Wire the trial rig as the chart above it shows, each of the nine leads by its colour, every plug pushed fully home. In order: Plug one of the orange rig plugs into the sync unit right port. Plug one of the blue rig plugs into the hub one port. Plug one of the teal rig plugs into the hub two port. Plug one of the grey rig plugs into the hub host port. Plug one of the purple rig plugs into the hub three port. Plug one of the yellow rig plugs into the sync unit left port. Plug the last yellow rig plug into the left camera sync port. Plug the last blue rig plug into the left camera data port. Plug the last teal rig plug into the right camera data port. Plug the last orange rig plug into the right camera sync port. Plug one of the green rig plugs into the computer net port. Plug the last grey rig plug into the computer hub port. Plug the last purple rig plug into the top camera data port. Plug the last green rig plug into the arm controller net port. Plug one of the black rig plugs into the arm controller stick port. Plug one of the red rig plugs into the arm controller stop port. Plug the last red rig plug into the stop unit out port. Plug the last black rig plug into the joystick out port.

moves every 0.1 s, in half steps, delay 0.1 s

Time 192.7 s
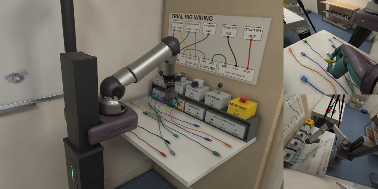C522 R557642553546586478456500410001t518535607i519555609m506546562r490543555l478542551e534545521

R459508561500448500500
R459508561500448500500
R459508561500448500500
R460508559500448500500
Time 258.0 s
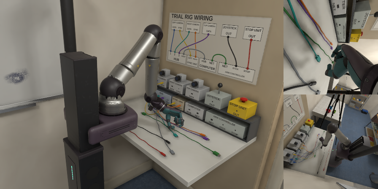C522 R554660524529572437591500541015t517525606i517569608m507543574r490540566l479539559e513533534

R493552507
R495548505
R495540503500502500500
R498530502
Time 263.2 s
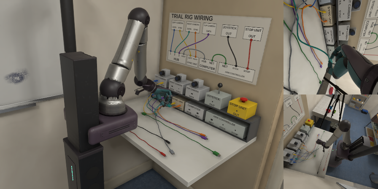C522 R543637550555572458561500579005t518533607i520559608m507545562r490543555l478542551e495514520

R484492550502448500500t501515492i500485491
R484492550502448500500t502517490i500483489
R484494550502448500500t502520489i500481487
R484494550500448500500t503522487i501479485
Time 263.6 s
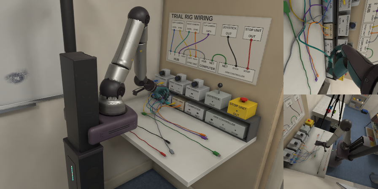C522 R541636559565572475536500593004t517533606i521559608m507545562r490543555l478542551e495513518

R484494548500448500500t504524485i503477483
R486492548500448500500
R486492548502448502500
R486492548502448502500e538502471
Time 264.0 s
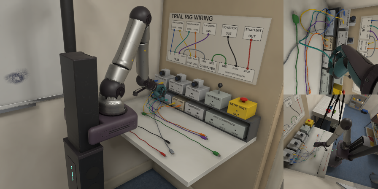C522 R539635568570572494508500600004t517533607i519559608m507545562r490543555l478542551e497513515

R488494549502448500500e543506470
R488494549500448500500e547510470
R488494551502448500500
R488494551500448500500
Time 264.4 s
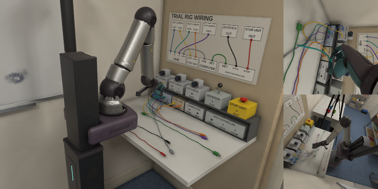C522 R537634577568572514480500598004t517533606i519559608m507545562r490543555l478542551e503513511

R490492553502448500500
R491494557502448500500
R496494573502450500500
R504494593500454500500
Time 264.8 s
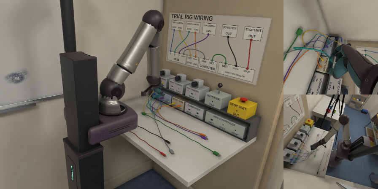C522 R535634587561572532453500588004t517533606i519559608m507545562r490543555l478542551e511516506

R519494612500466500500
R533496623500478500500
R548496619
R556498609
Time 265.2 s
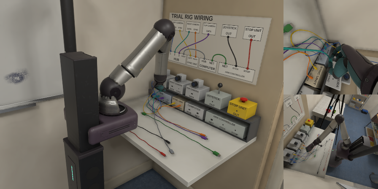C522 R538633605555572543438501578003t517534606i519559608m507545562r490543555l478542551e524525505

R557498585
R553498563
R544498543502500500500
R535498531
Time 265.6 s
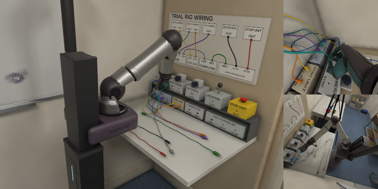C522 R547633619554572543437501578003t517534606i519559608m507545562r490543555l478542551e533536509

R523498519t505521488i504480486
Rt504517491i503483489
Rt504513494i502487492m500500499r500501499l500501499
Rt502510495i502489494
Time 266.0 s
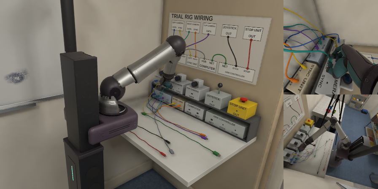C522 R551633623554572544437500578004t518533606i518559608m507545562r490543555l478542551e538542508

Rt502511495
Rm500500501r500500501l500499501
hold
hold
hold
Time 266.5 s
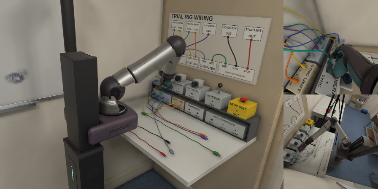C522 R551633623554572544437500578004t519533607i518559608m507545563r490544556l478542551e538543508

hold
R502496502499496494500
R505496505500494490500
R507496507500494490500
R507498505499496494500
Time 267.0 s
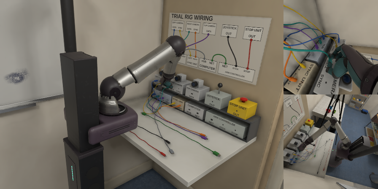C522 R552633623555570545436502576005t519532607i518559608m507545563r490544556l478542551e538543508

R505498505
R505498505
R507498504
R507498504t500512494l501500500
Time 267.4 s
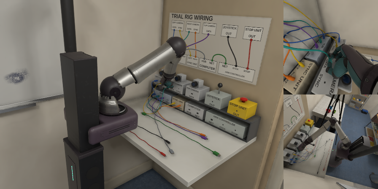C522 R553633625556569545435504576005t519532607i518559608m507545563r490544556l478542551e539544509

R508498502
R508498502t500513493i502488493
Rt501516491i503486491
Rt501518490i504484490
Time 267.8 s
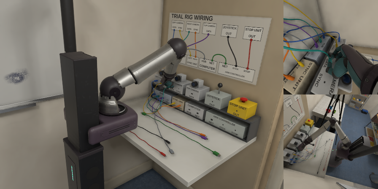C522 R553633625556570545434504575005t519532607i518559608m507545563r490544556l478542551e540545508

Rt501520488i504482488
Rt501522486i504480486
Rt501524484i505478484
hold
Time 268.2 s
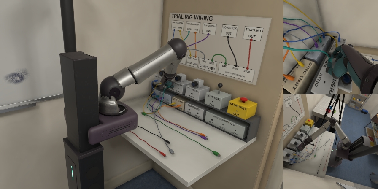C522 R553633625556570545434504575005t519532607i519559608m507545563r490544556l478542551e540546508

hold
hold
hold
hold
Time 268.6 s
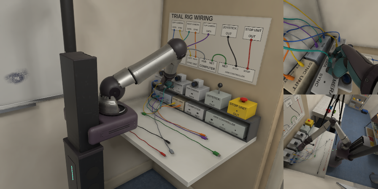C522 R553633625556570545434504575005t519532607i519559608m507545563r490544556l478542551e540546508

R501502504500506500500
R503500505500514500500
R507498507500514500500
R509498506500508500500
R510500502500490500500
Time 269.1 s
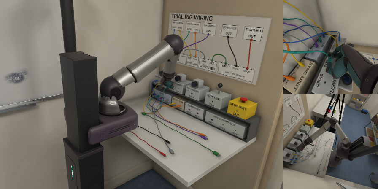C522 R553633625558570542438504578005t519532607i519559608m507545563r490544556l478542551e535541513

R515500499500476500500
R519496498502474500500
R520492500
R518494503502498498500
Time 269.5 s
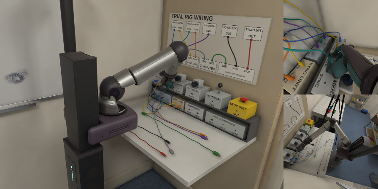C522 R554634625554570546432504573005t519533607i518560608m507545563r490544556l478542551e544551506

R517494509502510498500
R515496509502514498500
hold
hold
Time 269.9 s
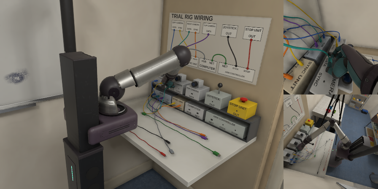C522 R555633626555570546433504574005t520533607i519560608m507545563r490544556l478542551e544552506

hold
hold
hold
R510498502
R511498504
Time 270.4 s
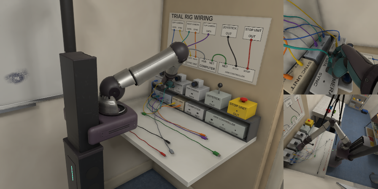C522 R555633626556570545434504575005t520533607i519560608m507545563r490544556l478542551e543550507

R513498505
hold
R515498505
hold
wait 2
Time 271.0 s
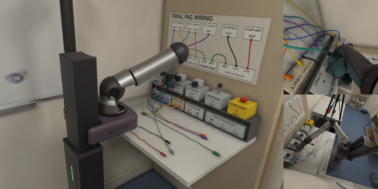C522 R555633626555570545434504575005t520533607i519560608m507545563r490544556l478542551e543550507

R509498504t499524485
R504498501t500519489i503482489
R500498500t500507497i501493497
R496498497t500499500i500501500
R496498497t500497500i499503500
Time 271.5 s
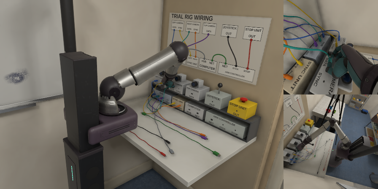C522 R555633626556569545434504575005t520532607i519560608m507545563r490544556l478542551e542549508

Rt500495500i499505500
R496496497t500495500
R494494497t500498500i500503500m500499502r500499502l500499501
R489486492t499500500i500502500m500499506r500498503l500498504
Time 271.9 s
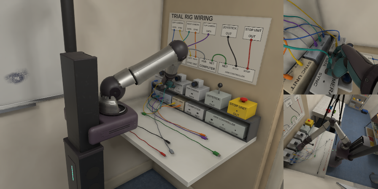C522 R555633626556569545435504575012t520527607i518564608m507545563r490544556l478542551e542548508

R483478484500502502500t498501500m500498507r500498507l500499503
R476464475500506502500m500499507r500499504l501499505
R472458466501510504500m499500506
R474460458502522509500t499500500r500500502l500500503
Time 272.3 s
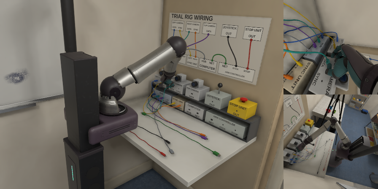C522 R552629624556570544436503576012t518528607i518566608m507543571r490541562l478540556e539543508

R481466453504532511500l500500502
R492476456505542515500m500500501l500500502
R504486460507546516500t499499500i499501500r500500502
R513494464509548516500t500499500
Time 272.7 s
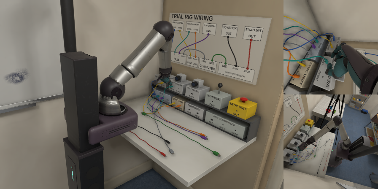C522 R549625617558573536449498586012t518528607i518566608m506544574r490541563l478540558e523527512

R517500465509550516500
R517500465507550516500r500499501l501499501
R517502467507550516500
R517504467507548516500r500499501
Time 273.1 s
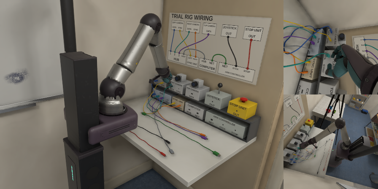C522 R551625612559577524474490596013t517527607i517567608m506544574r490541565l479539559e509520519

R517504467507548516500
R517506467507548516500
R515504466507548516500
R515504466507548516500
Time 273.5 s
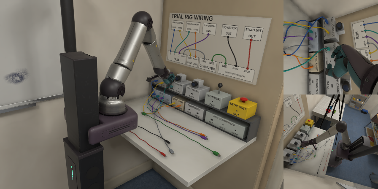C522 R554627606556582512502485599013t517527607i517567608m506544574r490540566l479539560e499518525

R517504467507548516500
R517506467507548516500
R517506467507548516500
R517506465507548518500
